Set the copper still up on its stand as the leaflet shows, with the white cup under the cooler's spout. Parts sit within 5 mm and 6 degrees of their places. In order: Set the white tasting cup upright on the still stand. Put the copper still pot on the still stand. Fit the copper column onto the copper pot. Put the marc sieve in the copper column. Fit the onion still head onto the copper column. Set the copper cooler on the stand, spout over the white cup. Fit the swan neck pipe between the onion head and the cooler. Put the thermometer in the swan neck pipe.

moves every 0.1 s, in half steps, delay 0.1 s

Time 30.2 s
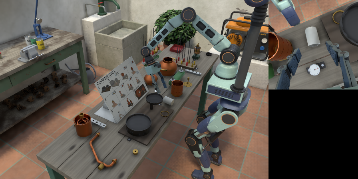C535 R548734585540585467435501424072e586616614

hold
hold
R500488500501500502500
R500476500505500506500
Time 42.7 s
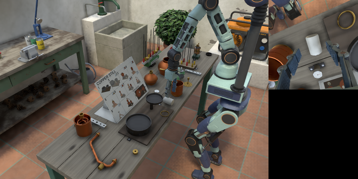C535 R561734573500600501435501424072e607590588

R484464526489500486500
R476456526485500481500
R463458533480500475500
R451466540477502472500
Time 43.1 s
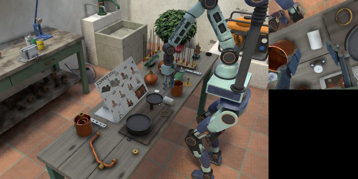C535 R558726578509599493435501424072e608591597

R449484537478502475500
R455502531480500477500
R475532515482500478500
R489554501483500480500
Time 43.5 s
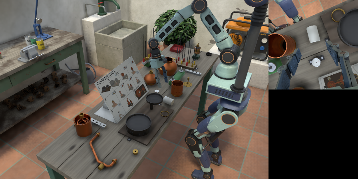C535 R548722586527593477435500424072e598602609

R502558492486500483500
R507548490489500488500
R506528493
R502508499
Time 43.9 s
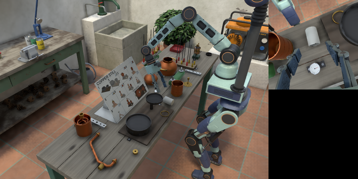C535 R547733585539586467435500424072e587616616

hold
hold
R500490500502502501500
R500476500505500504500
